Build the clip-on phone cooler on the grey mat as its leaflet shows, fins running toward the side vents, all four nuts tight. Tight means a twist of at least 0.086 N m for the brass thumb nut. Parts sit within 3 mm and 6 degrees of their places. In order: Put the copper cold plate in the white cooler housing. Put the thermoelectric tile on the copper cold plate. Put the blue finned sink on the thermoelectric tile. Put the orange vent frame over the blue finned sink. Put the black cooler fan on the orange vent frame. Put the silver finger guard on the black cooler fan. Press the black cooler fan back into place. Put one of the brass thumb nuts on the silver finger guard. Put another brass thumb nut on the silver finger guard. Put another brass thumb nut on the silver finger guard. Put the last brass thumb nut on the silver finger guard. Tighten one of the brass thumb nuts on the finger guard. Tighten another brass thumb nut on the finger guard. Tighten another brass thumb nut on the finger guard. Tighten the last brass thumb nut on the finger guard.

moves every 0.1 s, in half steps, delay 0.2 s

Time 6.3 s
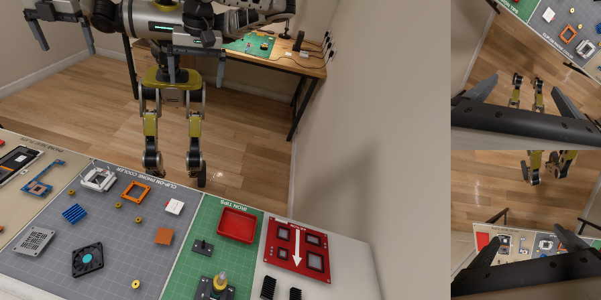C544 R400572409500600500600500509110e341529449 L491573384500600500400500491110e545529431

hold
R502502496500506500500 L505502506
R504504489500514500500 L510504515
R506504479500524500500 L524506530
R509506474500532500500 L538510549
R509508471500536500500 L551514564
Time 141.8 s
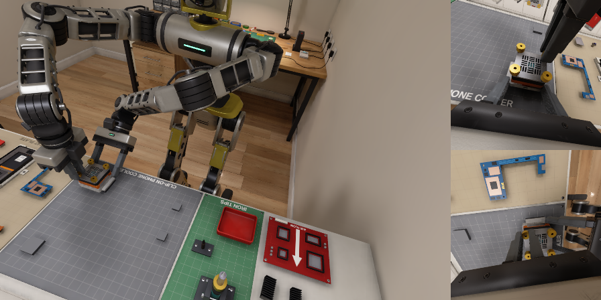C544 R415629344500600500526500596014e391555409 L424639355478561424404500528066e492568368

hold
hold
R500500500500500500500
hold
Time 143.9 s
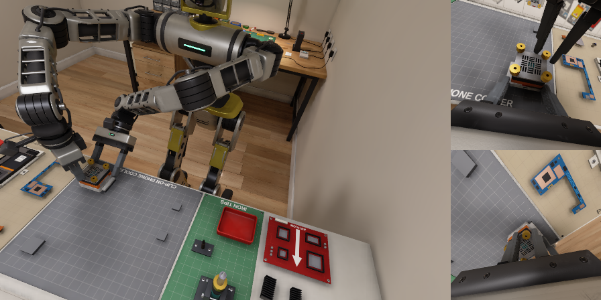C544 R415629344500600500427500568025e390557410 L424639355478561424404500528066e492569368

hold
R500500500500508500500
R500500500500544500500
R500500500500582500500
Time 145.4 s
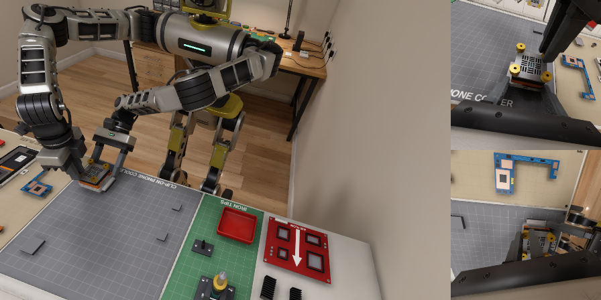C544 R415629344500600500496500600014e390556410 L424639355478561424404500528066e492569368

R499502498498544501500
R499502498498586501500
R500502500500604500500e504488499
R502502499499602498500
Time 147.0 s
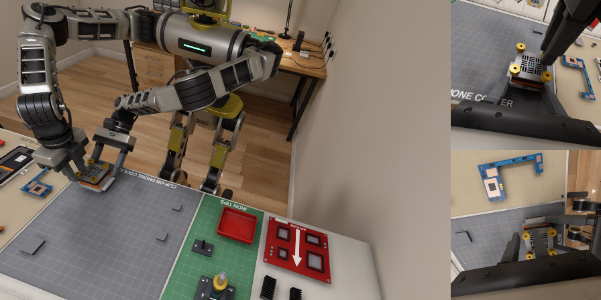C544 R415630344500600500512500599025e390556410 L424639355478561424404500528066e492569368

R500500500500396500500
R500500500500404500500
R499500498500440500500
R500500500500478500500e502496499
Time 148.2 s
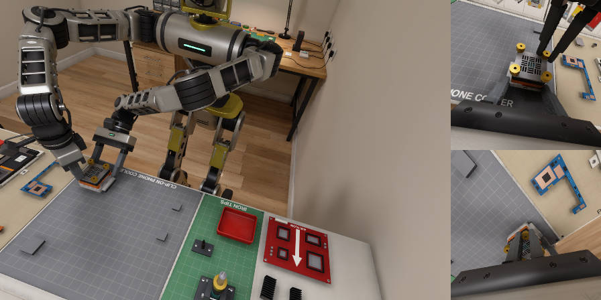C544 R415630344500600500427500568014e390558410 L425639355478561424404500527066e492569368

R500500500500602500500
R500500500500600500500
R502500499500566500500
hold
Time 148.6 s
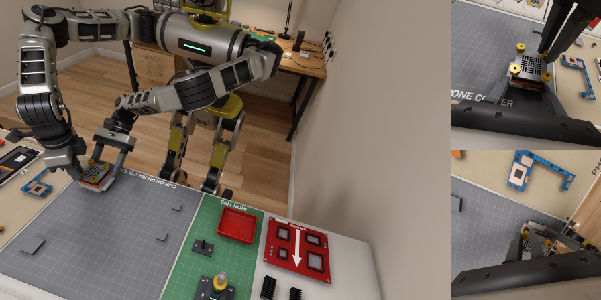C544 R415630344500600500477500597015e390557410 L425639355478561424404500528066e492568368

hold
hold
R500500500500500500511
hold
hold
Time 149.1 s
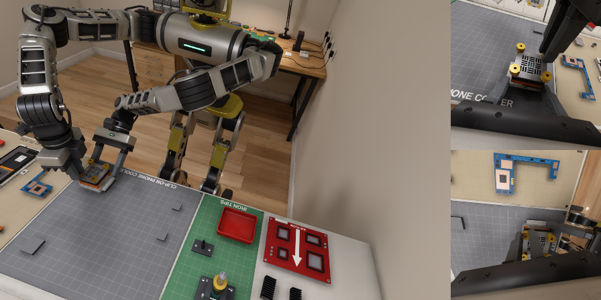C544 R415630344500600500496500600014e390557410 L424639355478561424404500528066e492569368

hold
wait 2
R500494500500452500500
R500488500500406500500
R500484500500386500500e497494505
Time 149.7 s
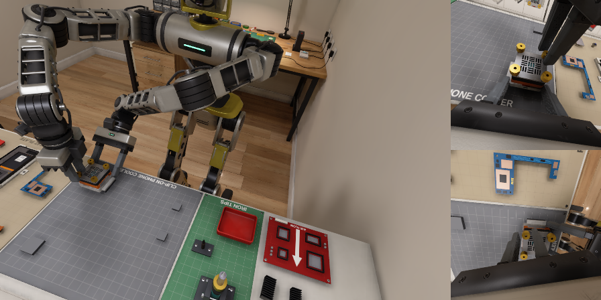C544 R415630344500600500496500600025e390557409 L424639355478561424404500528066e492569368

R500484500499384498500e498492501
R504484502500382500500
R510486505500382500500
R515490508500382500500
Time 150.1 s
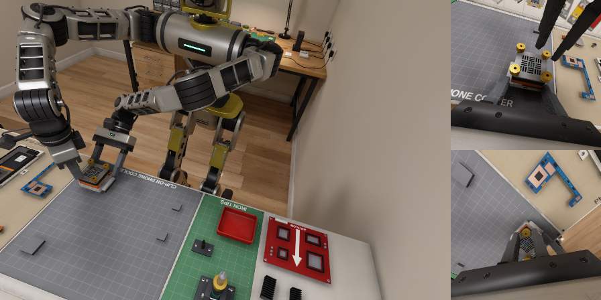C544 R415627344500600500436500577025e390556410 L424639355478561424404500528066e492569368

R516494510500384500500
R522498513500384500500
R523500514500384500500
R524500516500384500500
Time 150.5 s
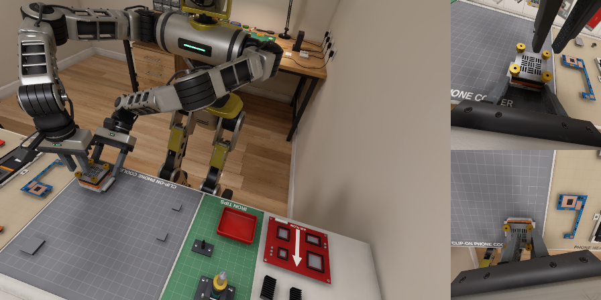C544 R418624346500600500400500491025e389556411 L424639355478561424404500528066e492569368

R526500514500384500500
R525502513500382500500e502498499
R525500513500382500500
R526500514500384500500
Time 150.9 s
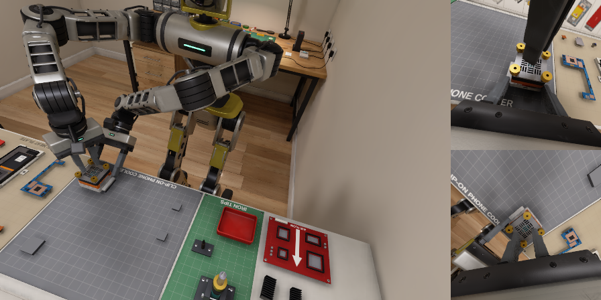C544 R423624349500600500442500419025e388558411 L424639355478561424404500528066e492569368

R523502514500384500500
R516504510502384499500
R511508506501384502500
R507510505500384500500
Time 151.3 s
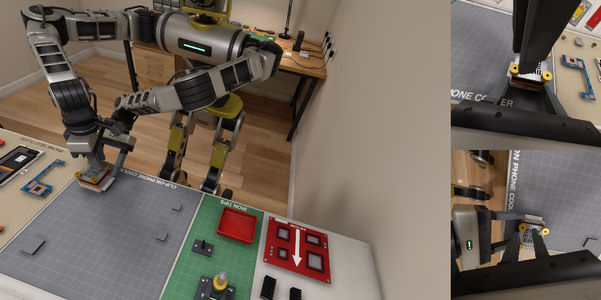C544 R428624352500600499524499403025e388558411 L424639355478561424404500528066e492569368

R505512503500382500500
R501512502500382500500e500502500
R500512500500384500500
R499510498500384500500
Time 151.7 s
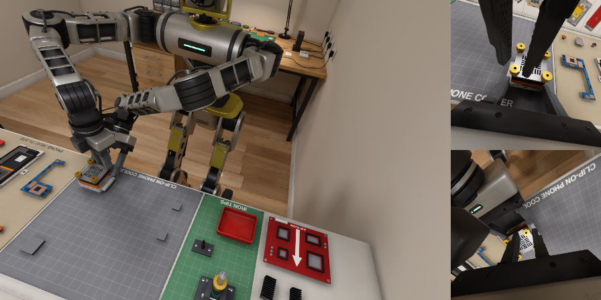C544 R430626353500600500589500455025e388561411 L424639355478561424404500528066e492569368

R500510500500392500500
R500506500500430500500
hold
hold
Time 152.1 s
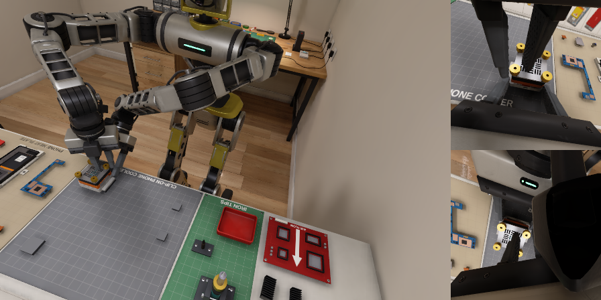C544 R430629353500600500593500536025e388562411 L424639355478561424404500528066e492569368

hold
R500500500500506500483
R502500499500518500500
R502500499500554500500
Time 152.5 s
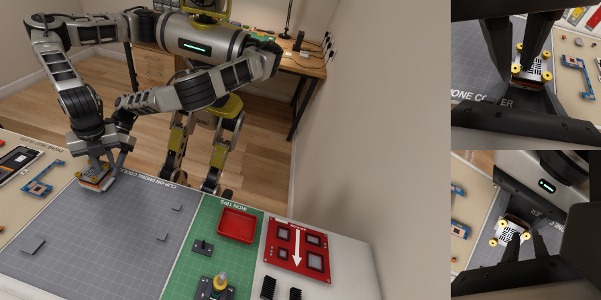C544 R430629353500600500589500546025e388562411 L424639355478561424404500528066e492569368

R500500500500590500500
R500500500500608500500
R500500500500612500500e503490497
R500500500500612500500
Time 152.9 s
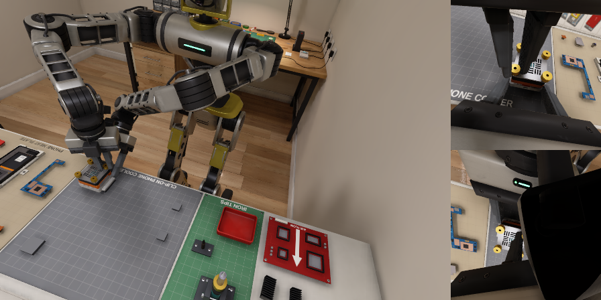C544 R430629353500600500598500521014e389562411 L424639355478561424404500528066e492568368

R500500500500612500500
R500500500500614500500
R500500500500614500500
R500500500500612500500
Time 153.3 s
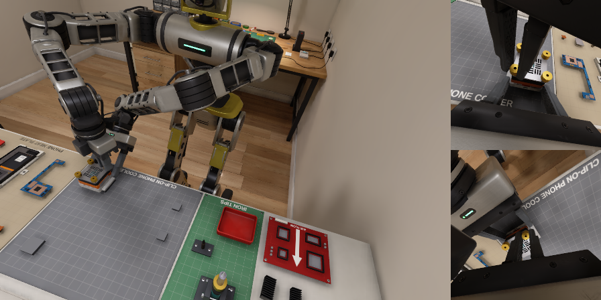C544 R430629353500600500582500443014e389561411 L424639355478561424404500528066e492569368

R500500500500612500500
R500500500500612500500e503494497
R500500500500612500500
R500500500500614500500
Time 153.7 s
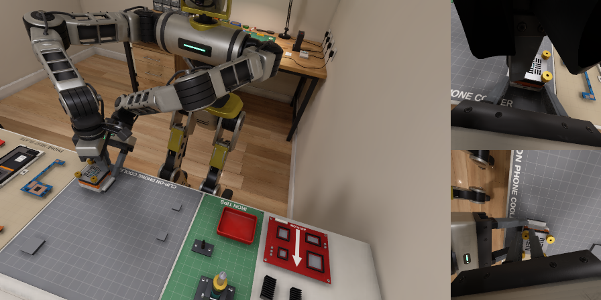C544 R430629353500600500502500400014e389561410 L424639355478561424404500528066e492569368

R500500500500614500500
R500500500500612500500e503492497
R500500500500612500500
R500500500500612500500
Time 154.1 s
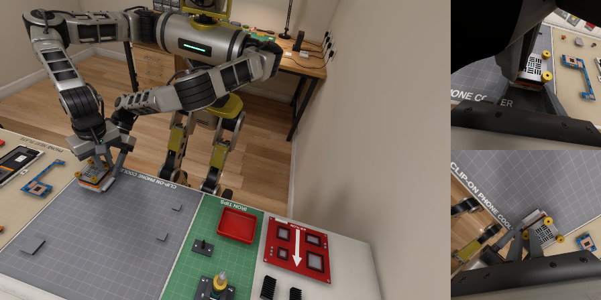C544 R430629353500600500428500431014e389560410 L424639355478561424404500528066e492569368

R500500500499612498500
R500500500499614498500e503490497
R500500500500614500500
R500500500500612500500
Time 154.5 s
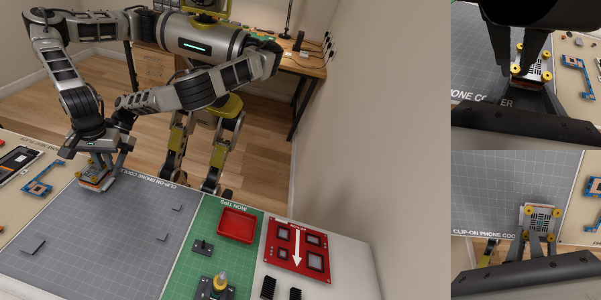C544 R430629353500600500400500506014e389558410 L424639355478561424404500528066e492568368

R500500500500612500500
R500500500500612500500
R500500500500614500500
R500500500500614500500e504488499
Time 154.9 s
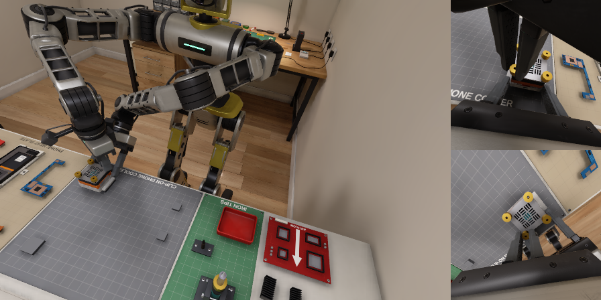C544 R430629353500600500437500578014e390557410 L424639355478561424404500528066e492568368

R500500500500612500500
R500500500500612500500
R500500500500604500500
R500500500500566500500
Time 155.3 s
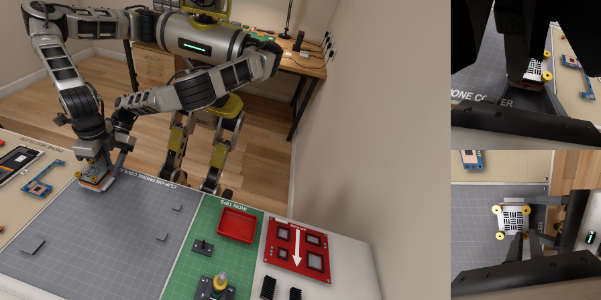C544 R430629353500600500505500600014e390555410 L424639355478561424404500528066e492569368

R500500500500526500500
hold
hold
R500500500500494500511
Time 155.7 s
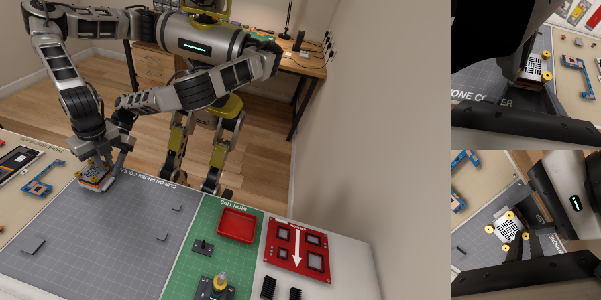C544 R430629353500600500561500579014e391554410 L424639355478561424404500528066e492568368

R500500500500482500500
R500500500500446500500
R500500500500408500500
R500500500500390500500
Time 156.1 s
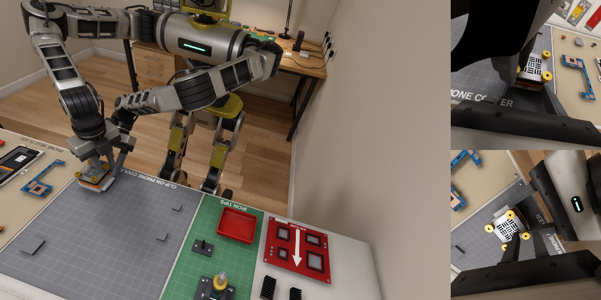C544 R430629353500600500559500581025e391554410 L424639355478561424404500528066e492568368

R500502500500386500500
R500502500500386500500e500502500
R499500498500386500500
R500498500500386500500
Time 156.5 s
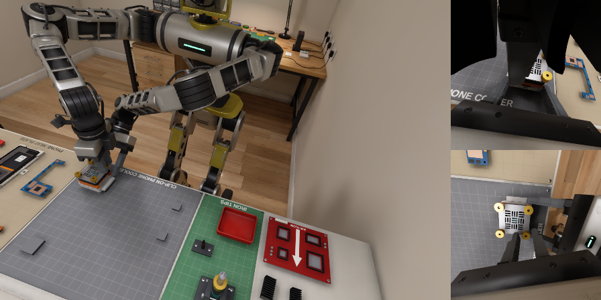C544 R430629353500600500497500600025e390556410 L424639355478561424404500528066e492568368

R500500500500386500500
R500500500500386500500
R500500500500386500500
R500500500500388500500
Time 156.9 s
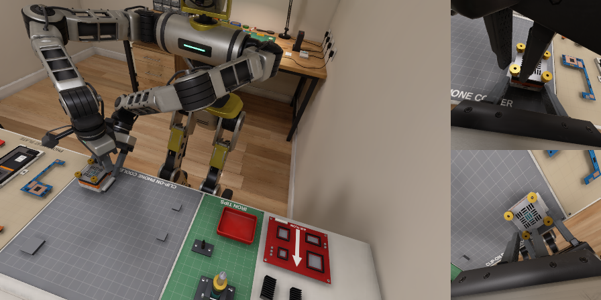C544 R430629353500600500417500556025e390557410 L424639355478561424404500528066e492569368

R500500500500388500500
R500500500500386500500e498502501
R500500500500386500500
R500500500500386500500
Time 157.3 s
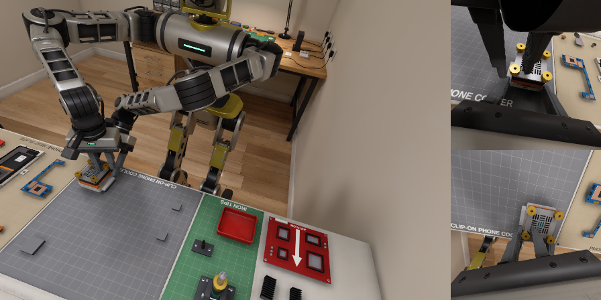C544 R430629353500600500403500476025e389559410 L424639355478561424404500528066e492569368

R500500500500386500500
R500502500500386500500
R500500500500386500500e500498500
R500500500500386500500
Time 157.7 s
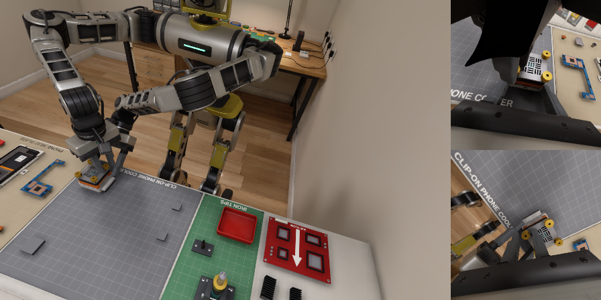C544 R430629353500600500444500417025e389560410 L424639355478561424404500528066e492569368

R502500499500386500500
R500500500500386500500
R500498500500386500500
R500500500501386502500
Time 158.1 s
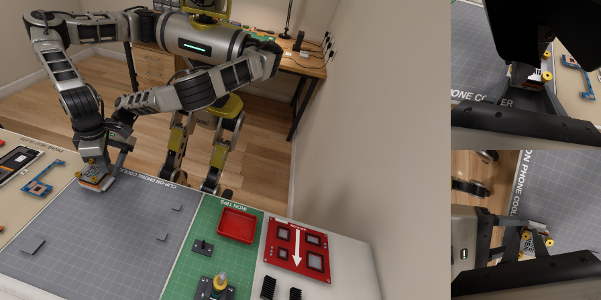C544 R430629353500600500534500406025e389561410 L424639355478561424404500528066e492569368

R500502500501388502500
R500500500500388500500
R500500500500394500483
R500500500500438500500
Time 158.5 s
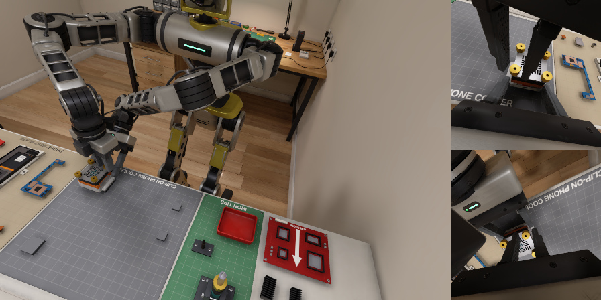C544 R430629353500600500588500453025e389562410 L424639355478561424404500528066e492569368

R500500500500492500500e502494499
R500500500500550500500e503490497
R500500500500592500500
R500500500500610500494
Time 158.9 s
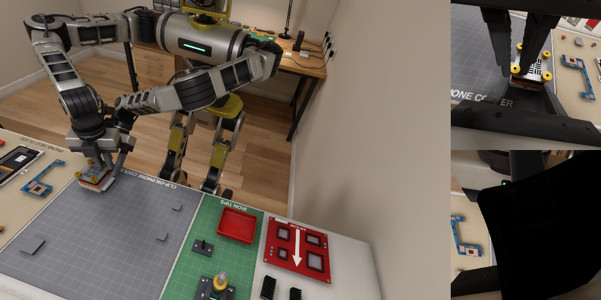C544 R430629353500600500600500507014e389562411 L424639355478561424404500528066e492568368

R500500500500614500500
R500500500500614500500
R500500500500614500500
R500500500500614500500
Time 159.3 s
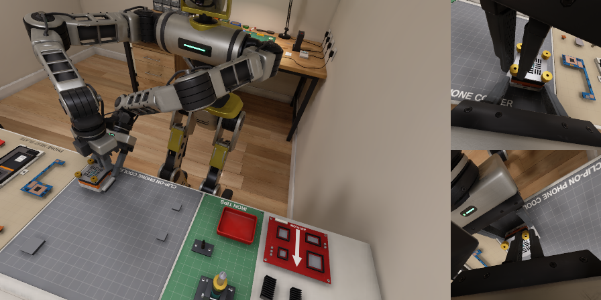C544 R430629353500600500584500446014e389561410 L424639355478561424404500528066e492569368

R500500500500614500500e503492497
R500500500500614500500
R500500500500614500500
R500500500500614500500
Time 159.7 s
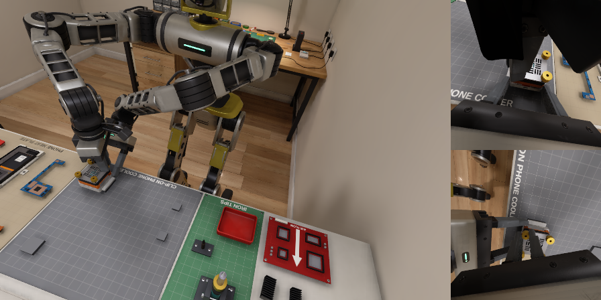C544 R430629353500600500506500400014e389561410 L424639355478561424404500528066e492568368

R500500500500614500500
R502500499500614500500e503492497
R502500499500612500500
R500500500500612500500
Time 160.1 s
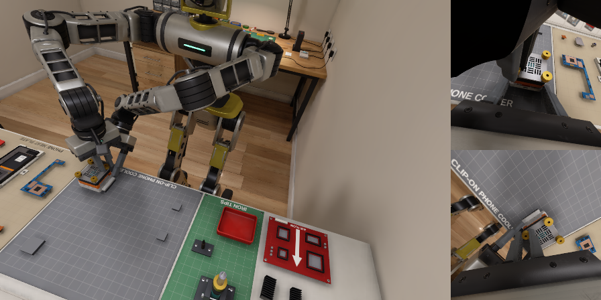C544 R430629353500600500438500422014e389560410 L424639355478561424404500528066e492569368

R500500500498614501500
R499500498500614500500e501488502
R499500498500614500500
R499500498500614500500
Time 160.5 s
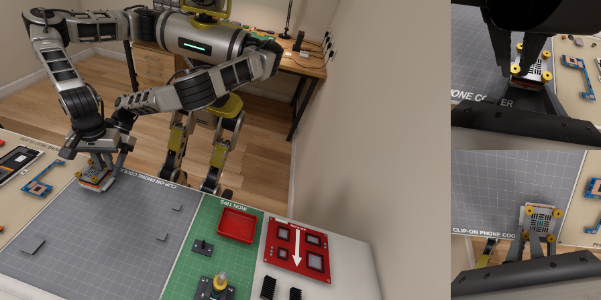C544 R430629353500600500400500493014e389559410 L424639355478561424404500528066e492568368

R499500498500614500500
R499500498500614500500
R500500500500614500500
R500500500500614500500
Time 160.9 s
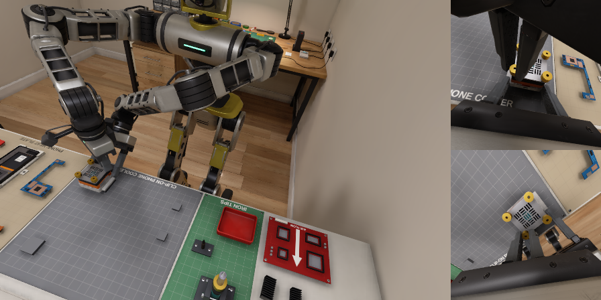C544 R430629353500600500428500570014e390557410 L424639355478561424404500528066e492569368

R500500500500614500500
R500500500500614500500e506484498
R500500500500606500500
R500500500500566500500
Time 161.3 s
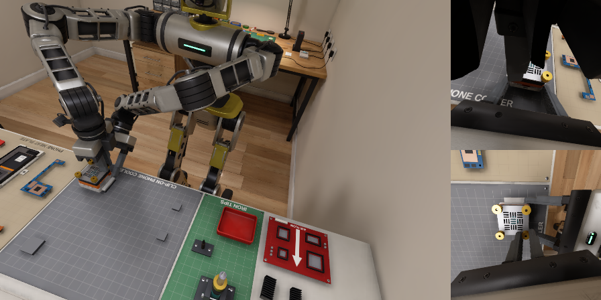C544 R430629353500600500514500599014e390556410 L424639355478561424404500528066e492569368

R500500500500526500500
hold
hold
R500500500500494500510
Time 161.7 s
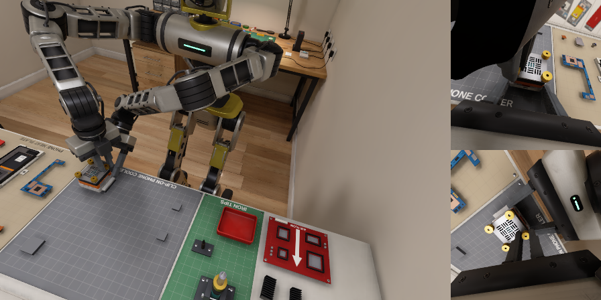C544 R430629353500600500560500580014e391554410 L424639355478561424404500528066e492569368

R500500500500482500500
R500500500500444500500
R500500500500408500500
R500500500500390500500
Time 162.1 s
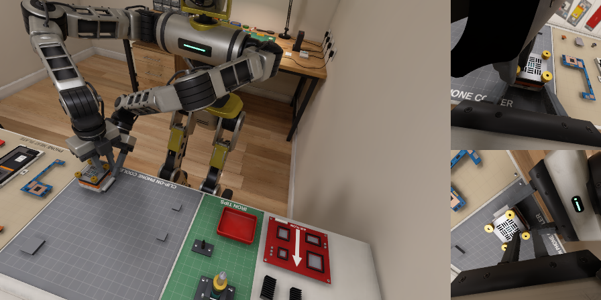C544 R430629353500600500559500581024e391554410 L424639355478561424404500528066e492569368

R499500498500386500500
R498500501500386500500
R500500500500386500500
R500500500498386501500
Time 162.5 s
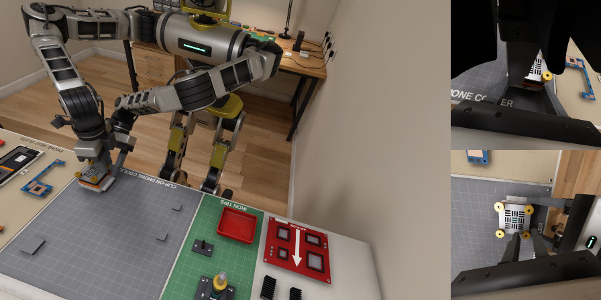C544 R430629353500600500496500600024e390556410 L424639355478561424404500528066e492569368

R500500500498386501500
R500500500500388500500e500500500
R500500500500388500500
R500500500500386500500
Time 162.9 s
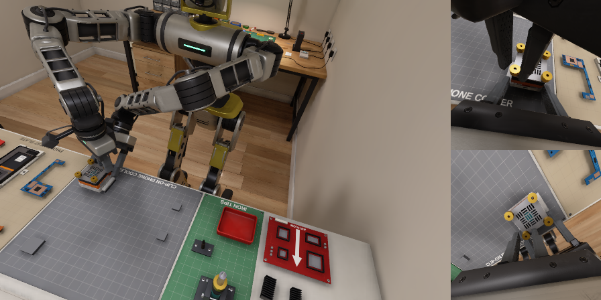C544 R430629353500600500417500556024e389558410 L424639355478561424404500528066e492569368

R500502500500386500500
R499500498500386500500
R500500500500386500500
R500500500500386500500
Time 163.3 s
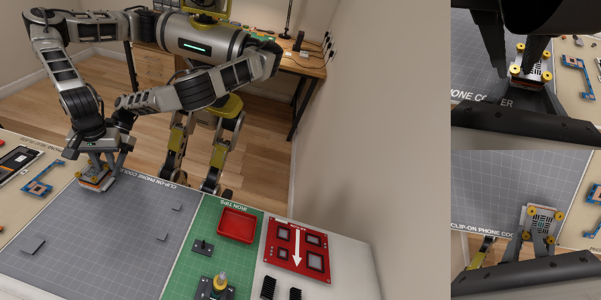C544 R430629353500600500403500476024e389559410 L424639355478561424404500528066e492568368

R500500500500386500500
R500500500500386500500e502498499
R500500500500386500500
R500500500500386500500
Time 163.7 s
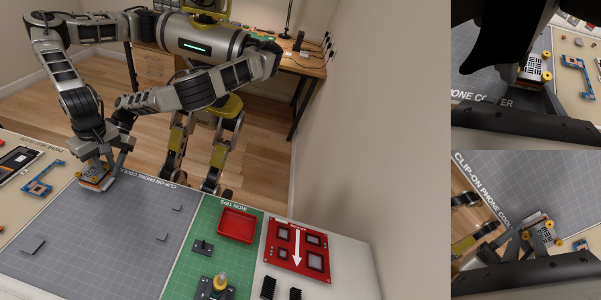C544 R430629353500600500453500412024e389561410 L424639355478561424404500528066e492568368

R500500500500388500500
R500500500500388500500
R500500500500386500500
R500500500500386500500
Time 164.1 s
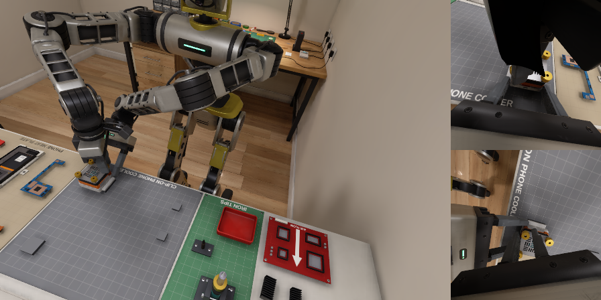C544 R430629353500600500524500403024e389561410 L424639355478561424404500528066e492569368

R500500500500386500500
R500500500500386500500e502496499
R500500500500394500484
R500500500500438500500
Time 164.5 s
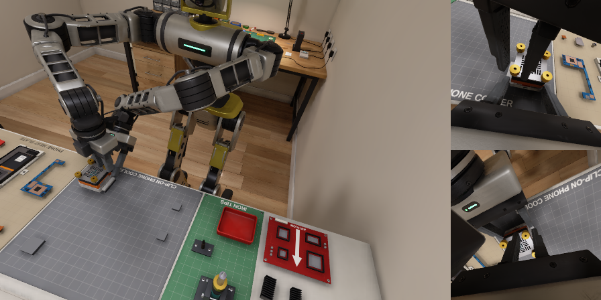C544 R430629353500600500588500453024e389562411 L424639355478561424404500528066e492569368

R500500500500492500500
R500500500500550500500
R500500500500592500500
R500500500500610500494
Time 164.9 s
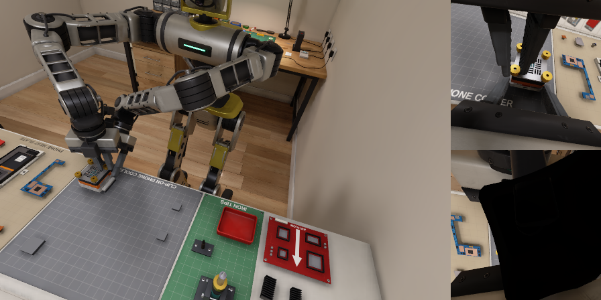C544 R430629353500600500600500507014e389562410 L424639355478561424404500528066e492569368

R500500500500614500500
R500500500500614500500
R500500500500614500500e503492497
R500500500500614500500
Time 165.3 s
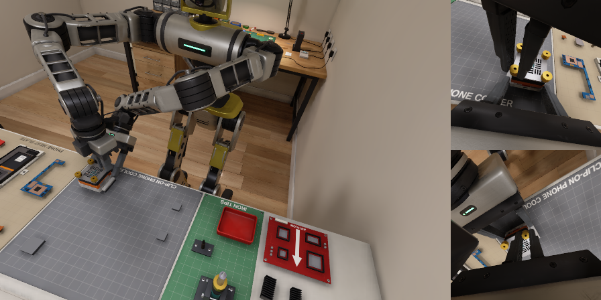C544 R430629353500600500578500438014e389562411 L424639355478561424404500528066e492569368

R500500500500614500500
R502500499500614500500
R502500499500614500500
R502500499500614500500e503494497
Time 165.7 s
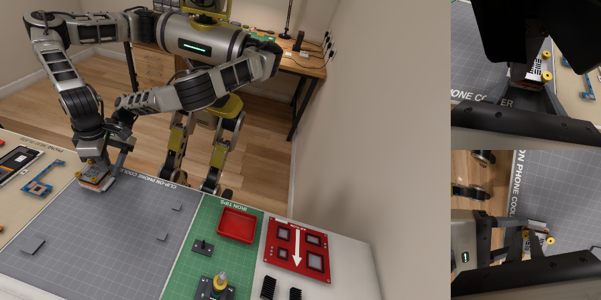C544 R430629353500600500506500400014e389561410 L424639355478561424404500528066e492569368

R502502499500614500500
R502502499500614500500
R502502499499614498500
R500500497499614498500e503492497
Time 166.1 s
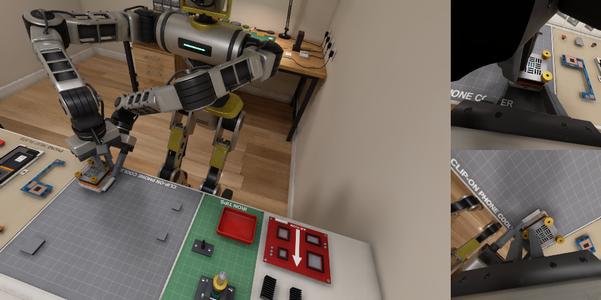C544 R430629353500600500430500429014e389560410 L424639355478561424404500528066e492568368

R500500497500614500500
R500502497500614500500
R499502498500614500500
R499502498498614501500
